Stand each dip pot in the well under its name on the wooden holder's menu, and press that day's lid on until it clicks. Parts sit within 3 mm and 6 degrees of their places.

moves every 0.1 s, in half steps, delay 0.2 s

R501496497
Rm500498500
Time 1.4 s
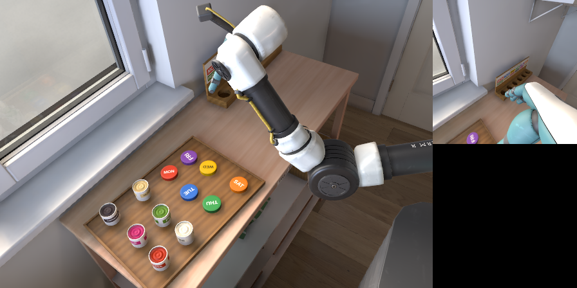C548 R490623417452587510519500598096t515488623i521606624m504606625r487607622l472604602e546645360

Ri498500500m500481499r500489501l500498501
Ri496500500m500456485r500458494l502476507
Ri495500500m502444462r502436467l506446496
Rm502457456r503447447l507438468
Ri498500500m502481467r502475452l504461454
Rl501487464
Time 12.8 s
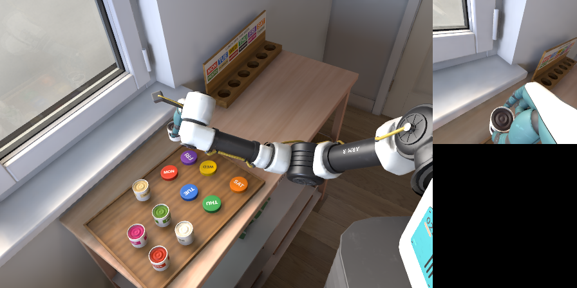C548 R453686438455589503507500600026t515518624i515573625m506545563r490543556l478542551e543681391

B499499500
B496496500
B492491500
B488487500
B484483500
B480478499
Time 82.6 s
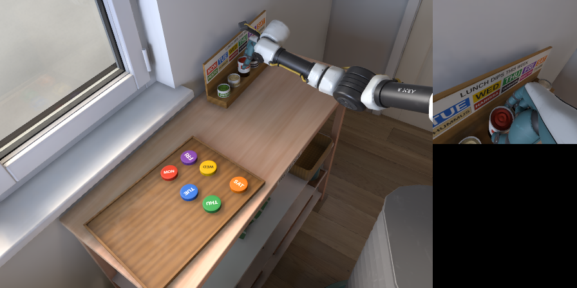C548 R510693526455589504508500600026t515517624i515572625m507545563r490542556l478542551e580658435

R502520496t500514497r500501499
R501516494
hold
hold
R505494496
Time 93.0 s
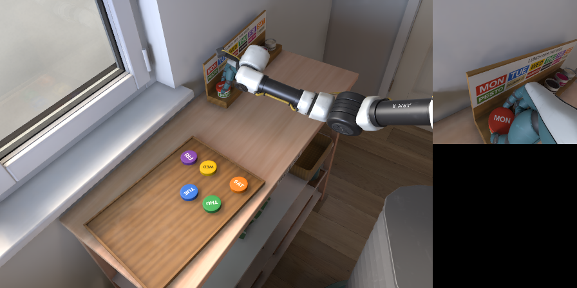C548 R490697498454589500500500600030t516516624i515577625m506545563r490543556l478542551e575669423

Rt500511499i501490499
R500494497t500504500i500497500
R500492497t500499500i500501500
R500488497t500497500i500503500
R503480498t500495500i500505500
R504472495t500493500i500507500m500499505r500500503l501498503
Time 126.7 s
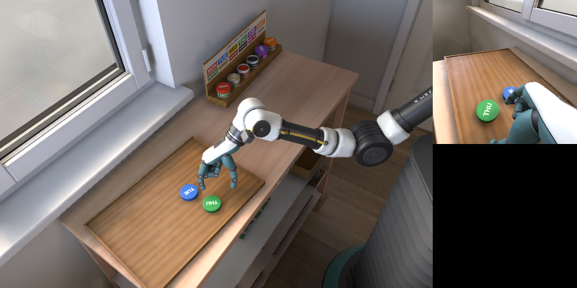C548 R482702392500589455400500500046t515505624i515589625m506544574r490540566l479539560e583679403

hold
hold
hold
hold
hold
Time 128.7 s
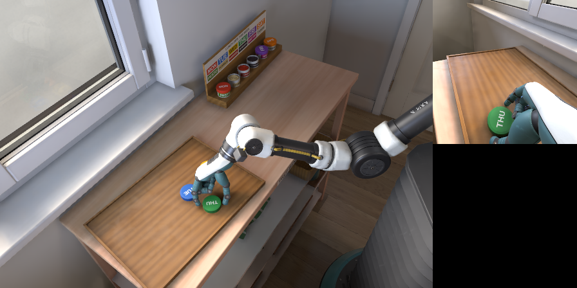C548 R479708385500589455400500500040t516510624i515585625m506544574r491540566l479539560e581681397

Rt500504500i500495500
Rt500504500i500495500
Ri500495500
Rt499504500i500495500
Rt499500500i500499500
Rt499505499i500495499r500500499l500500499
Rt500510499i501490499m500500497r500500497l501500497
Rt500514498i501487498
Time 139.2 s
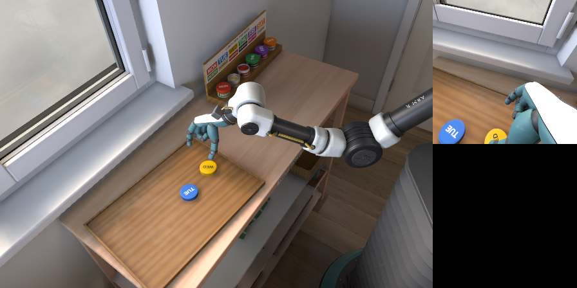C548 R470693414472589464421500561047t515504625i515589625m506544574r490540566l479539559e577678402

R473538428498480501500
R481530449499486503500
R492518473
R499504489500498500500
hold
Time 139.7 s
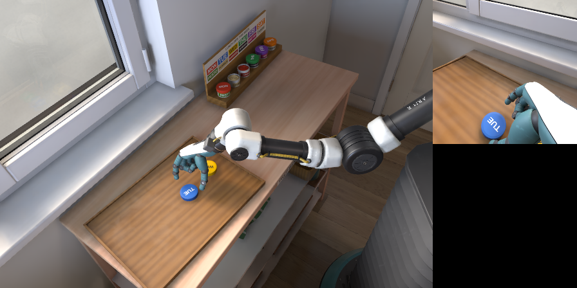C548 R464702398478589460412500547047t515504625i515589625m506544574r490540566l479539559e575674396

hold
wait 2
R501512493t500504500i500496500
R498526488
R498528488
R501518493t500503500i500496500r500500499
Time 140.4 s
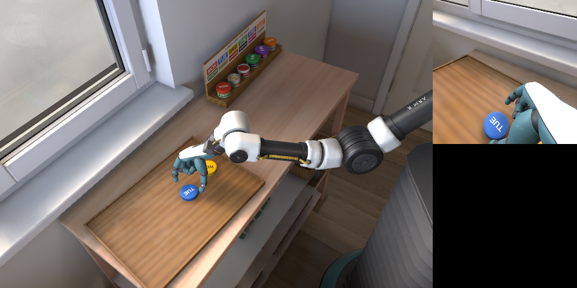C548 R463704397479589460412500547044t515506625i515587625m506544574r490540566l479539559e574674395

R503508496t500501500i500499500r500501500
Rt500503500i500495500r500501499
Rt499500500i500501500r500500501
Rt499500500
Rt499504500i500495500
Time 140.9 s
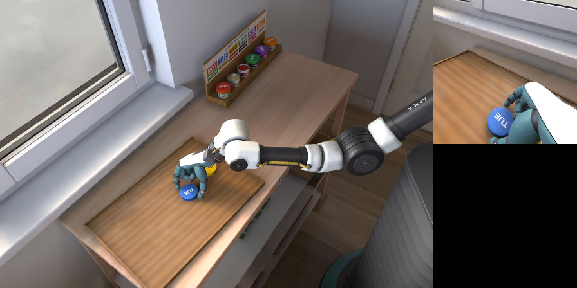C548 R463708395479589460412500547040t515509625i515583625m506544574r490540566l479539559e575674395

Ri500495500
hold
Rt500504500i500495500
Ri500495500
Rt499504500i500495500
Rt499500500i500498500
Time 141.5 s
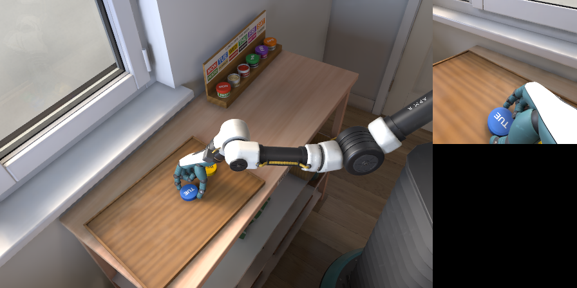C548 R463708395479589460412500547034t516511625i515577626m506544574r490540567l479539559e575674395

Rt499505499i500495499r500500499
Rt500510499i501490498m500500497r500500497l500500498
Rt500514499i501487498
Rt500514499m500500497r500500497l501500497
Rt500515498i501487498m500500497r500500497
R502498499m500500497r500500497l501501497
R502490499m500500497r500500497
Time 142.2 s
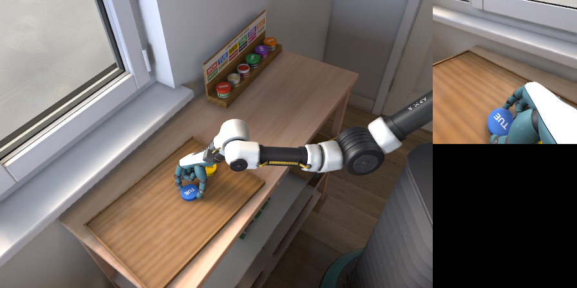C548 R463708395479589460412500547031t516513624i515574625m506544571r490540563l479539557e575674395

R503478501m500500497r500500497l500500498
R507456510501502502500m500500497r500500497l500500498
R512438523501508502500
R524436548500516500500m500500497r500501498l500501498
R534444570499522498500
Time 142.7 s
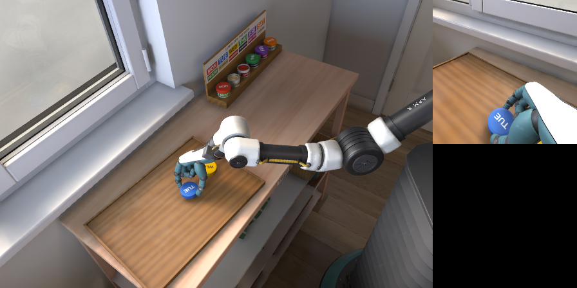C548 R463704396478589460412500547031t516513624i514574625m506544567r490540559l479540554e575674395

R539458584500526500500
R540470590500528500500m500501499r499501499l500501499
R542484591500528500500
R541490592500528500500
R542496591500528500500r500502499
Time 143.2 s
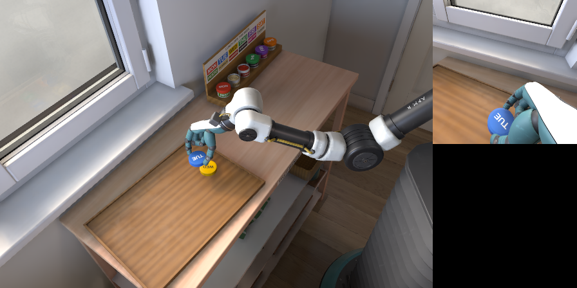C548 R471691416470589465424500565031t516513624i514574625m506544564r490541557l479541552e578678402

R541496592502528499500
R541496592502528499500
R541496592500530500500
R542496593500530500500
R542496591500528500500
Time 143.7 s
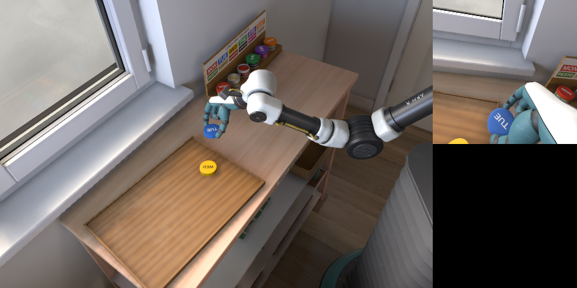C548 R482691442462589474443500582031t516513624i514574625m506545563r490543556l478541551e585683416

R542496591500528500500
R541496592500530500500
R542496593502530499500
R541496592502530499500
R540496590500530500500
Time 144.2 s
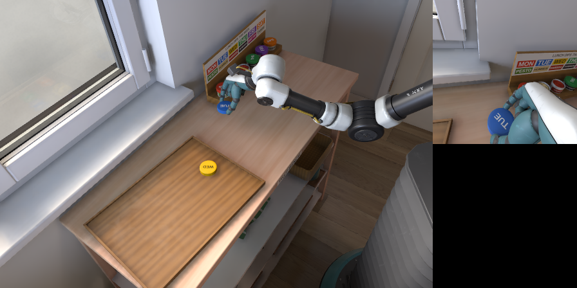C548 R492690468456589485468500595031t516513624i514574625m506545563r490543556l478541551e592684432

R540496590500528500500
R541498592500528500500
R541498587502528499500
R533498573502524499500
R525496555500518500500
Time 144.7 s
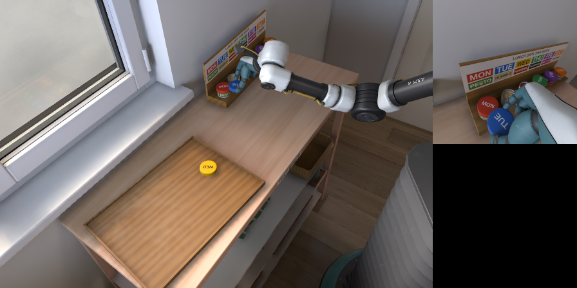C548 R503691494454589497494500600031t516513624i514574625m506545563r490543556l478541551e598680447

R515496528500510500500
hold
R501496497
Rt499514499
R497496499
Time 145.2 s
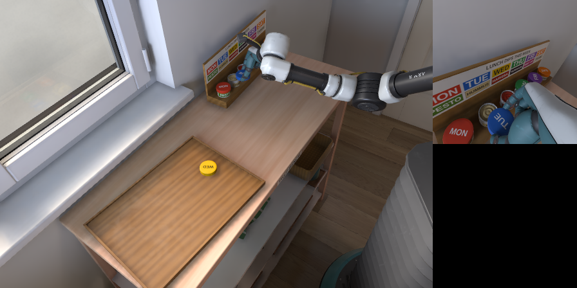C548 R508691507455589504508500600031t516513624i514574625m506545563r490543556l478541551e600677453

R485500510
R470504521
R465508524
R469510519
R482510510
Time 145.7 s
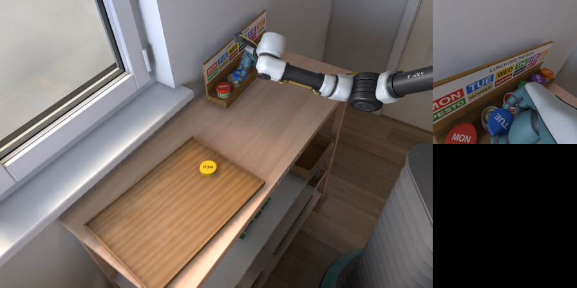C548 R503692510455589503508500600031t514513625i514574625m506545563r490543556l478541551e593674451

R495510503
R503512501
R502514499
hold
R503500496
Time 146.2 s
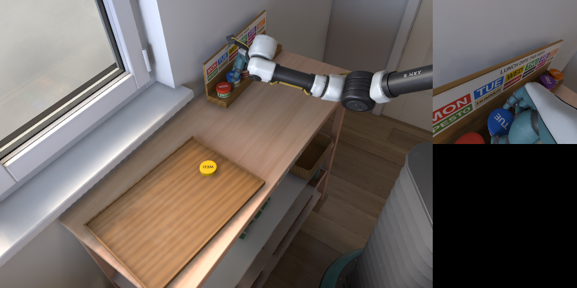C548 R500696513455589504508500600031t514513625i514574625m506545563r490543556l478541551e590673449

Rt502514498
hold
Rt501511499i502490499
R502496499t499503500i500496500
R502494499t499499500i500501500
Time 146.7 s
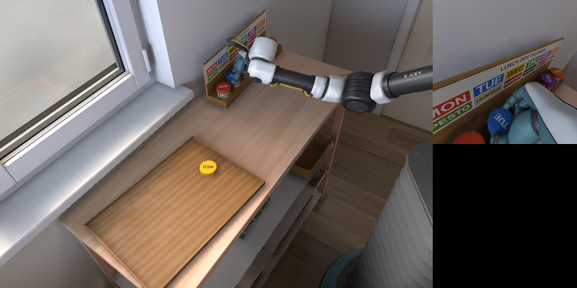C548 R500697512455589504508500600031t515513624i514574625m506545563r490543556l478541551e590673449

Rt499497500i499503500
R501490497t499495500i500505500
R501480497t499493500i500510500m500499505r500499502l500500503
R502470495t500497500i501508500m500498507r500498506l500499503
R501474477t501500500i501504500m500498508r500499504l501498506
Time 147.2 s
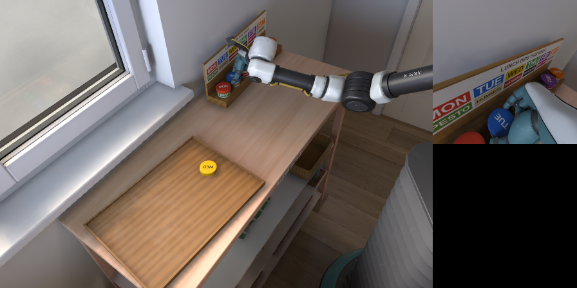C548 R499697512455589504508500600038t515509625i514579626m506545563r490543556l478541551e590673449

R498484458t501502500m500500506r500499503
R497496449m500501504r500500502l500500503
R497502456t500501500l500500502
R499508473r500500502l500500502
R501512490m500500501r500500502
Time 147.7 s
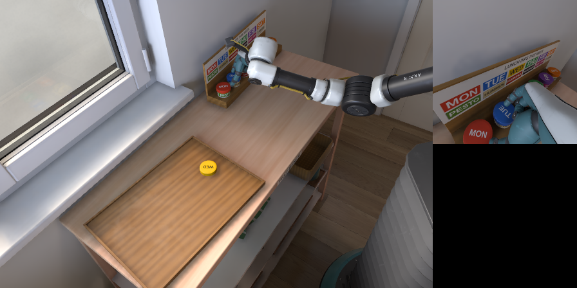C548 R499693504455589504508500600041t515508625i515585626m506544573r490541562l478540557e590675447

R504520498r500500502
R504532498r500500502
R504542495i499501500
R503552494
R500552496r500499501
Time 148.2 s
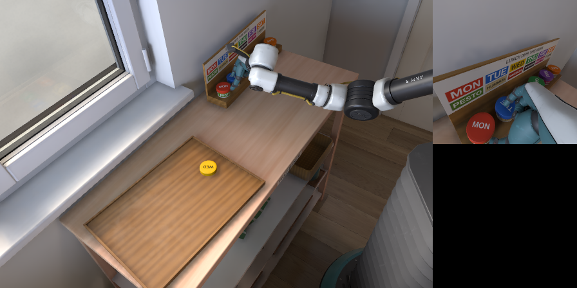C548 R499695502453588506508497600040t515508625i517584625m506544574r490541565l478539559e591677445

hold
hold
R497516499t500497500i494504500
R495484496i494505500
R488472470489492497500t500497500i494505500
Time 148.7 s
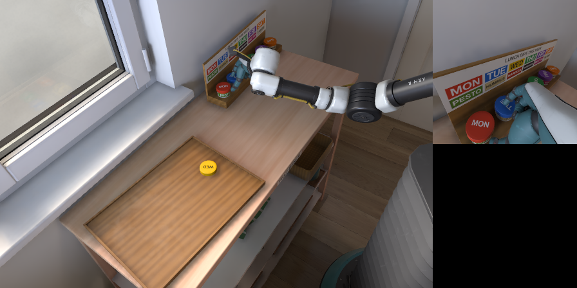C548 R499696502453588508508495600042t515508625i518586625m506544574r490540566l479539559e591678444

R484468436495482498500i496504500
R483474409497476499500i501500500
R482480400498474501500i503498500
R479490402498474501500
R476494406500472500500
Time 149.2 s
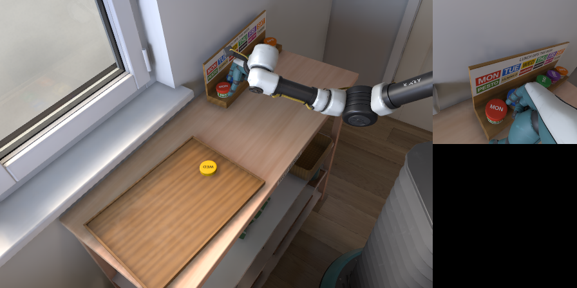C548 R495691488455589498495500600047t515505625i513590625m506544574r490540566l479539559e589679440

R476496406500472500500
R478498405500474500500
R477496403500474500500
R477496403500474500500
R477496403501474502500
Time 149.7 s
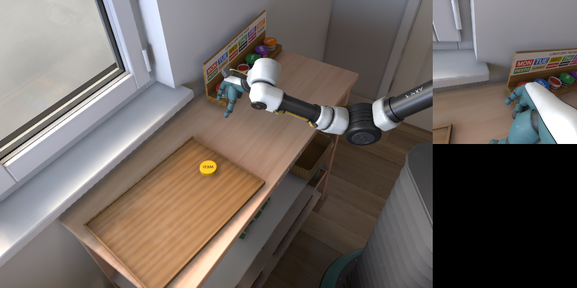C548 R489691462457589487471500596046t515505625i515589625m506544574r490540566l479539559e587683427

R478502405498474501500
R479510407498474501500
R478518409500474500500
R479532411500476500500
R479538416500476500500
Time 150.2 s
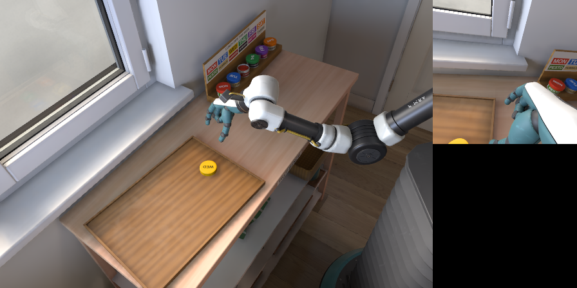C548 R482692436461589477448500586046t515505625i515589625m506544574r490540566l479539559e585684411

R485538431500480500500
R489528451501486502500
R497514474
hold
hold
